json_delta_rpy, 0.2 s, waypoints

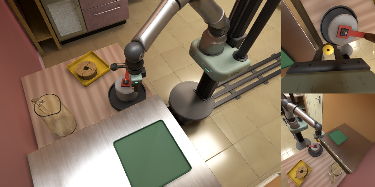R 633 119 188, 1 0 -100, -33 -94 0, 35. Base. Camera 858 595 944, -25 -48 -84, -88 48 0

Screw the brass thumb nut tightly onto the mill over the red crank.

{"arm": {"position": {"x": 17.6, "y": -68.3, "z": -0.3}, "rotation": {"roll": -0.2, "pitch": -0.3, "yaw": 12.1}, "grip": 0.23}, "base": {"forward": -0.3, "left": 0.0, "turn_left": 0.0}}
